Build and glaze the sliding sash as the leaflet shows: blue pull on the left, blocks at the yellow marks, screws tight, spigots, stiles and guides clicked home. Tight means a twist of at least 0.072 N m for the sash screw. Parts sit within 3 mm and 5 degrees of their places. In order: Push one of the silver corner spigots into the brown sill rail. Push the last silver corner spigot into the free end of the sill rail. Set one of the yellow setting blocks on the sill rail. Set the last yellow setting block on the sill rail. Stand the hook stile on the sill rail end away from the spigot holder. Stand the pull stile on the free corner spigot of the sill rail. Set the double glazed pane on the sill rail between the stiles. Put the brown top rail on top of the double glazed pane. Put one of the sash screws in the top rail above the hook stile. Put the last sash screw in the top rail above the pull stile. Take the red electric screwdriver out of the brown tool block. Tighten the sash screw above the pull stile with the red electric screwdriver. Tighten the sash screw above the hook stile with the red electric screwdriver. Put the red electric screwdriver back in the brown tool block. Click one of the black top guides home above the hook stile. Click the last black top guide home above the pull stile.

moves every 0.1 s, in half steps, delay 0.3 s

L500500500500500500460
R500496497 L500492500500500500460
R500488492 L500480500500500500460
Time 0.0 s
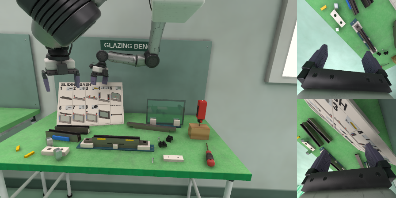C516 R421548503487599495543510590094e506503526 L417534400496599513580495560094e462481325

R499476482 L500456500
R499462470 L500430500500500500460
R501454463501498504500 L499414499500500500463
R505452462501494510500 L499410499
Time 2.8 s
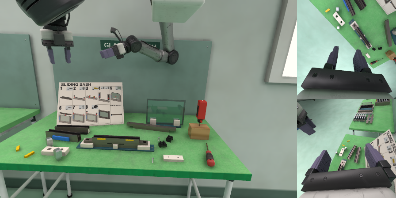C516 R441500459414535462460500591094e538498532 L417509400496599514580495560042e456473322

R500500500500500500500
hold
R500500500
B500500497
B500500491
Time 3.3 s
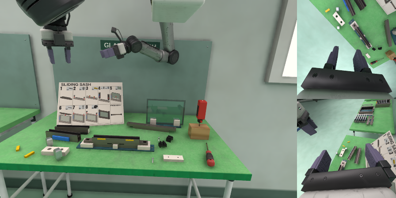C516 R441500459414534462459500591094e539498532 L417509400496599514580495560042e456473322

B500500481
B500500471
B500500461
B500500453
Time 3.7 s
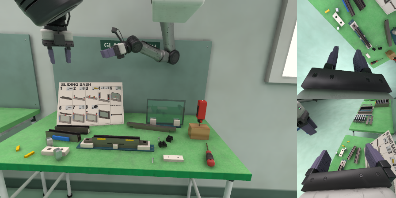C516 R441500460413534463461500592094e540498532 L417509402496599514581495559042e455473323

B500500444
B500500437
B500500430
B500500425
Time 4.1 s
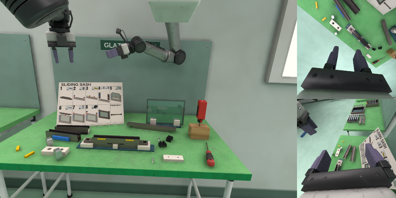C516 R445500470410534473472500596094e550498530 L414509415497599514587495549042e445473330

B500500421
B500500417
B500500415
B500500414
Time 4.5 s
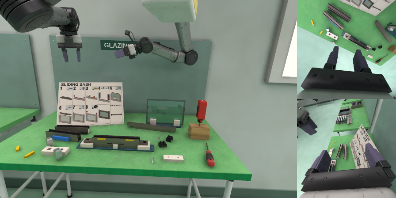C516 R455500485406534492492500600094e569498524 L413509438500599514595495530042e427473348

B500500415
B500500416
B500500418
B500500422
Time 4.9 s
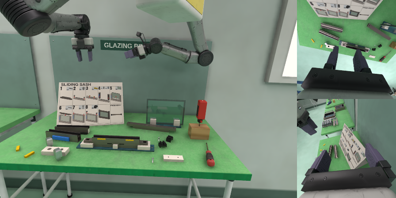C516 R471500501407534515516500599094e590498510 L419509464504599514600495507042e410473374

B500500427
B500500433
B500500439
B500500447
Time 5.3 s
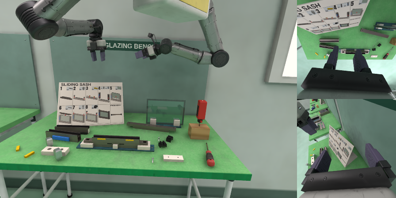C516 R488500511413534536538500592094e608498493 L430509488507599512599495483042e400473402

B500500456
B500500465
B500500475
B500500484
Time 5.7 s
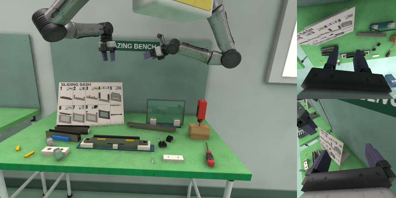C516 R503500516420534550553500585094e617498477 L441509503509599511594495467042e397473425

hold
hold
hold
hold
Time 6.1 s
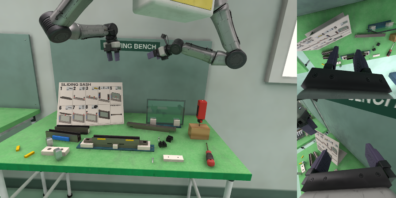C516 R508500518424534555559500581094e621498469 L446509509510599511592495461042e397473436

hold
R500504500 L500504500
R500516500e500516500 L500516500e500516500
R500534500e500534500 L500534500e500534500
R500548500e500546500 L500548500e500546500
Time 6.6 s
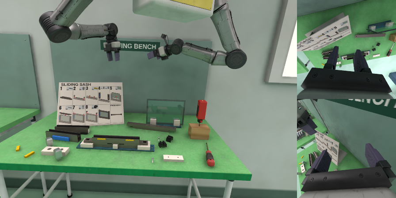C516 R508500517424534555559500581094e621498469 L446509509510599511592495461042e397473435

R500552500e500546497 L500554500e501548499
R500550500e500544497 L500552500e501546499
R500546500e501544499 L500548500e501546499
R500544500e500544500 L500542500e500544500
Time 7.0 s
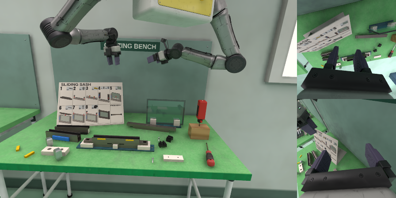C516 R508508518424534555559500581094e621503469 L446517509510599511592495461042e397479435

R500544500e500544500 L500542500e500544500
R500544500e500544500 L500542500e500542500
R500534500e500542503 L499534501e499540501
R500520500e500534506 L500518500e497528503
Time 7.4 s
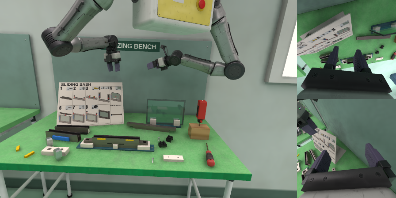C516 R508517518424534555559500581094e621512469 L446526508510599511592495461042e398488435

hold
L500500500
R500500500
hold
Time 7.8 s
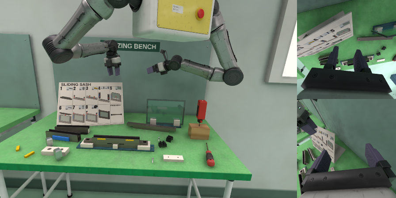C516 R508523517424534555559500581094e621521469 L446532509510599511592495461042e397496435

hold
L497504494503500497500
L492506486504498493500
L481512469510494485500
L474518453516492476500
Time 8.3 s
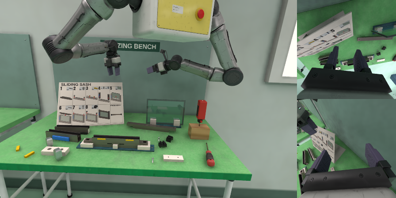C516 R508523517424534555559500581094e621521469 L446532509510599511592495461042e397496435

L466528439520488472500
L463530436522486471500
L461530434522482471500
L459530434522480473500
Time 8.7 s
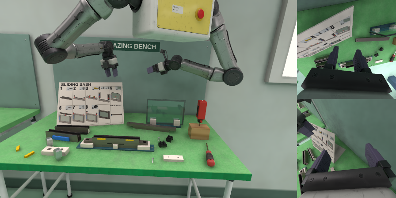C516 R508523518424534555559500581094e621521469 L442534503519597518592489464042e394496423

L456532431522478476500
L456534431523476478500
L456536431522472479500
L454538433522470482500
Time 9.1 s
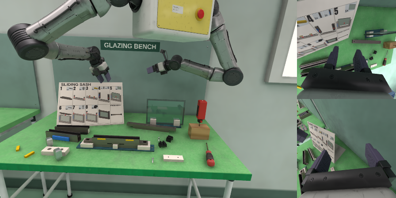C516 R508523517424534555559500581094e621521469 L435541489534587535593475472042e390491397

L453540434520468486500
L453542431519466490500
L454540433516466493500
L457538438513468496500
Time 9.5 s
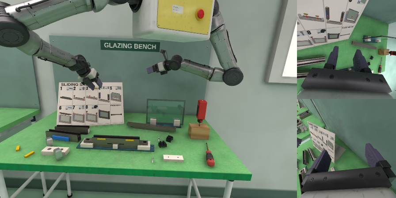C516 R508523517424534555559500581094e621521469 L426548475537575555592465485042e390479378

L458536446510470499500
L464536451508472500500
L467534454506474503500
L464534454504472504500
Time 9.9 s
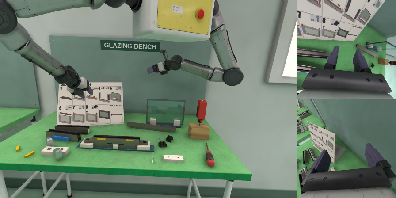C516 R508523517424534555559500581094e621521469 L416556461526566570592461503042e391472368

L458540446501468507500
L454546436501464510500
L453550431498462513500
L452550433497462517500
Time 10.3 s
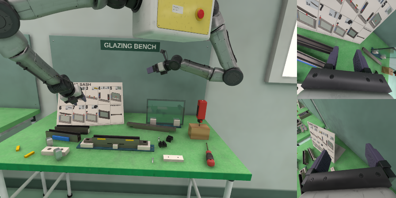C516 R508523517424534555559500581094e621521469 L409563452511563577590462518042e401477357

L453550434493464518500
L456550437491466520500
L456550440488468522500e630574502
L459548443485468522500e624574519
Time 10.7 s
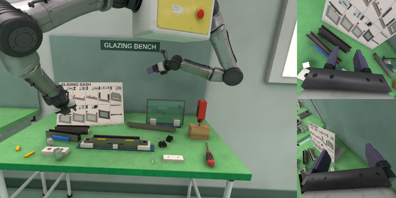C516 R508523517424534555559500581094e621521469 L399572438486563576586470541042e424489344

L461546446484470521500e613570533
L467540451486474520500e596562541
L476530467490482515500e569548539
L486518483493490510500
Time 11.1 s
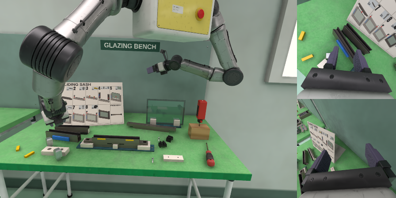C516 R508523517424534555559500581094e621521469 L390582424460565565577486562042e449503343

L493508496
L497502503499498501500
hold
hold
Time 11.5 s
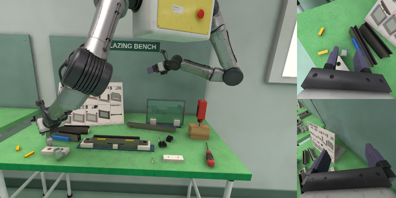C516 R508523517424534555559500581094e621521469 L385589416445564553569499573042e463512349

hold
L499506501
L496514504
L493524507
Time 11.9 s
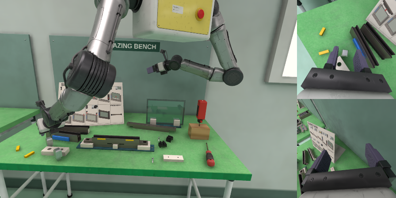C516 R508523517424534555559500581094e621521469 L385589416444564552568500573042e464513350

L491532508
L490540510
L489542511
L489540511
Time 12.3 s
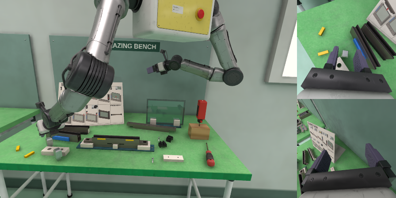C516 R508523517424534555559500581094e621521469 L384592417444564552568500573042e462514351

L490538510
L493528507
L496518504
L499510501500500500500
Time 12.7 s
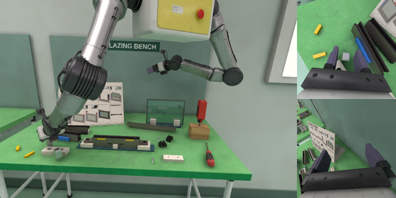C516 R508523517424534555559500581094e621521469 L382600419444564552568500573042e456517356

hold
hold
L500500500500500500460
L501500499500500500460
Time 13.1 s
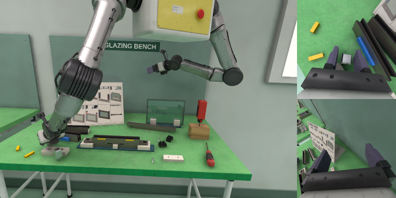C516 R508523517424534555559500581094e621521469 L381604420444564552568500573042e453518359

L500500500500500500460
hold
hold
L500500500500500500466
hold
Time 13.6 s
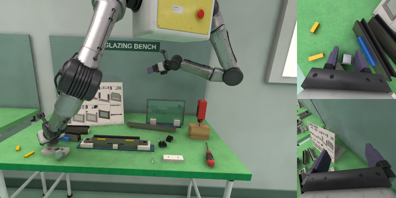C516 R508523517424534555559500581094e621521469 L381604420444564552568500573039e453518359

hold
L500498500
L500490500
L500480500
L500466500
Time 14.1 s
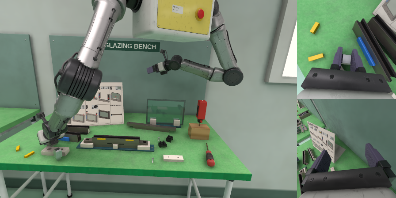C516 R508523517424534555559500581094e621521469 L381604420444564552568500573024e453518359

L503456500
L501460499
L500472500
L497486500
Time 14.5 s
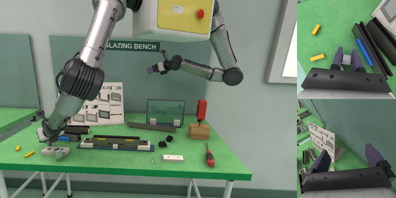C516 R508523517424534555559500581094e621521469 L381601420444564552568500573024e455518357

L499494501
hold
hold
L503500500497504500500
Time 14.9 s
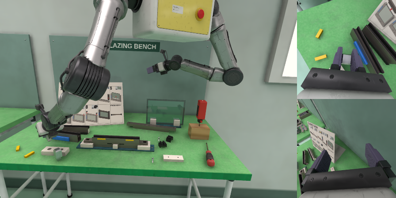C516 R508523517424534555559500581094e621521469 L381594420444564552568500573024e459517355

L508498500493510498500
L516496502487518496500
L523496503483526494500
L527494505482530495500
L528494503480532494500e447460471
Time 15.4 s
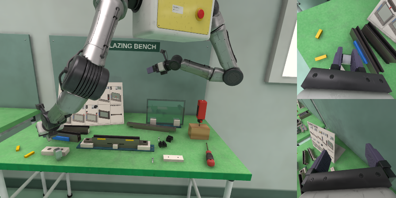C516 R508523517424534555559500581094e621521469 L382594420446565553570501571024e458516354

L531496503480534494500
L528494503482536495500
L528496503483536494500
L528496503486536494500
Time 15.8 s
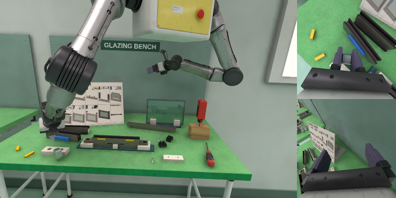C516 R508523517424534555559500581094e621521469 L387593421459574553583507555024e451510349

L527496505486536494500
L528496503487538493500
L528496503489538494500
L527494502489538494500
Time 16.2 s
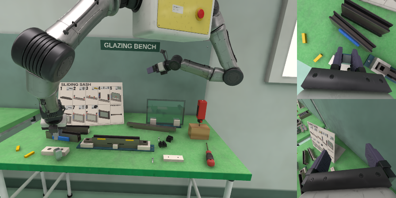C516 R508523517424534555559500581094e621521469 L393592422475582552594509532024e437501345

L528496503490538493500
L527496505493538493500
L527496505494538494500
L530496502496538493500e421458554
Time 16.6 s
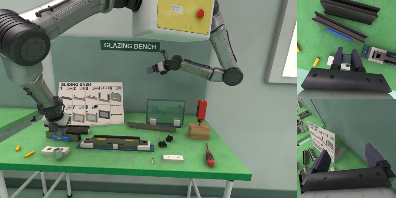C516 R508523517424534555559500581094e621521469 L399592422492587549600507505024e421492347

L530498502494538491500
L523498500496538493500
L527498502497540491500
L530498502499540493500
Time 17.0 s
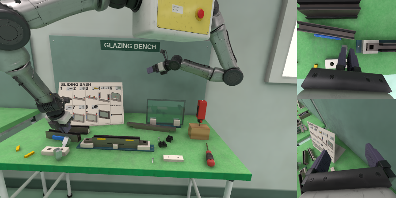C516 R508523517424534555559500581094e621521469 L405591423509589545597502478004e405483356

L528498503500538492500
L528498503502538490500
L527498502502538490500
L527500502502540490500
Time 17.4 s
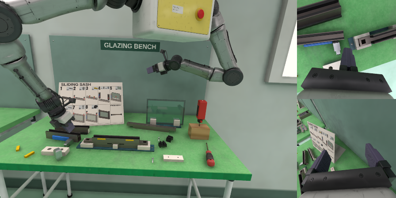C516 R508523517424534555559500581094e621521469 L410591423525589538588496452000e397480363

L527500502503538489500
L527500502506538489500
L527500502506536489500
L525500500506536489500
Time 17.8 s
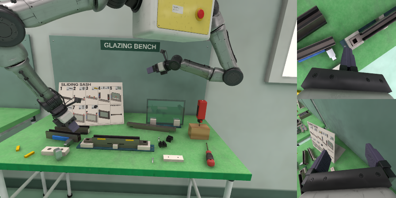C516 R508523517424534555559500581094e621521469 L415590423540586530571491430000e398482364

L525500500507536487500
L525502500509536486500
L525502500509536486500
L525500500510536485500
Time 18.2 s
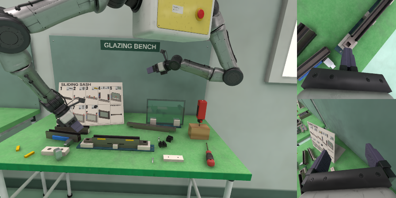C516 R508523517424534555559500581094e621521469 L421590424554582521549490414000e399486366

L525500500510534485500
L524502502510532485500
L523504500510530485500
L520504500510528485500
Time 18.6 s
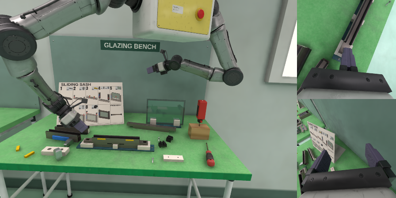C516 R508523517424534555559500581094e621521469 L426591424566574511524492403000e401491369

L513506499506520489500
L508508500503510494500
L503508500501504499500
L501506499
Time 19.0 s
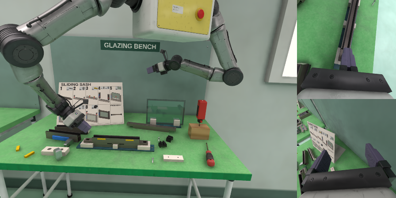C516 R508523517424534555559500581094e621521469 L431591424575566501502498400000e403497373

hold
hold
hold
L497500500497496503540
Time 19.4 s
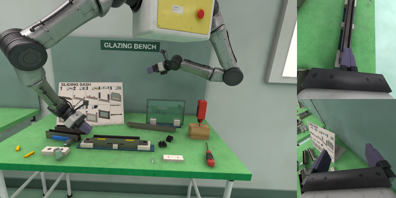C516 R508523517424534555559500581094e621521469 L432593424577564498497500400000e404499375

L493502501493492507540
L486502503490484513540
L482502504487478518540
L477502502483474522540
L477502502480472522540
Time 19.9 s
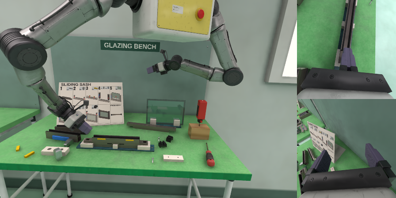C516 R508523517424534555559500581094e621521469 L431593424575566499500498400000e404498374

L477502502481472521540
L476502501483472522540
L475502502481472524533
L475502502481472524500
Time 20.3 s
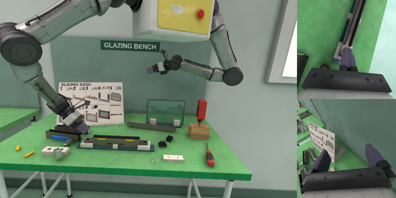C516 R508523517424534555559500581094e621521469 L427593425565576502518487403000e401495372

L476504504481472524500
L476504501481472524500
L476502501481472524500
L475502500480472522500
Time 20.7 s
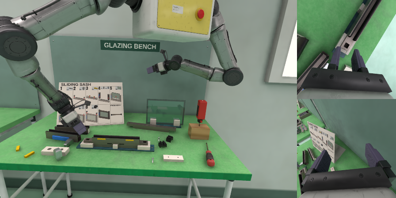C516 R508523517424534555559500581094e621521469 L422594425551586503540480411036e399491372

L477504500481472521500
L477504500483472522500
L477506500481472524500
L476506501481472524500
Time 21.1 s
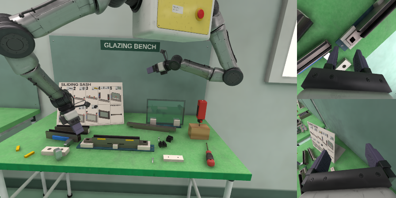C516 R508523517424534555559500581094e621521469 L417594425536593499560476424042e398489372

L476506501481472524500
L476504498481472524500
L477506500480472522500
L480508500480472522500
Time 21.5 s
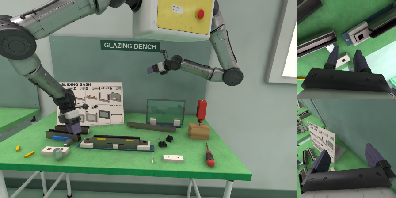C516 R508523517424534555559500581094e621521469 L412596425522597493577478441042e398491373

L479510498481472524500
L480510497481472524500
L482510498483474522500
L483510500484476521500
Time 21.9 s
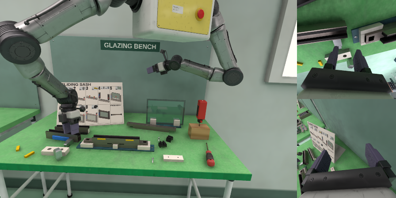C516 R508523517424534555559500581094e621521469 L407597425508598482591485460042e400494375

L487508498487480515500
L493506498490488510500
L496502499496494504500
hold
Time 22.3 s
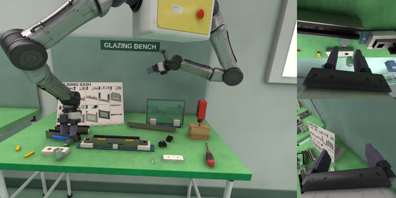C516 R508523517424534555559500581094e621521469 L403599424497595470598496480042e403499378

hold
hold
L501506501
L500514500
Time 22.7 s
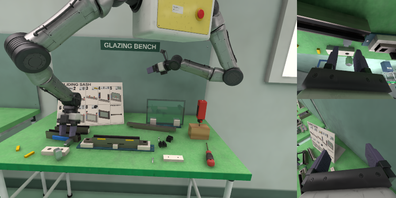C516 R508523517424534555559500581094e621521469 L402600424495594466599500486042e403501379

L500526500
L500534500
L501538501
L501538501
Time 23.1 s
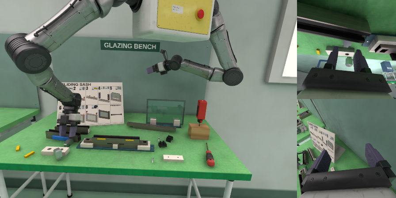C516 R508523517424534555559500581094e621521469 L402601424495594466599500486042e404502380

L500530500500500503500
L500518500
L500508500
hold
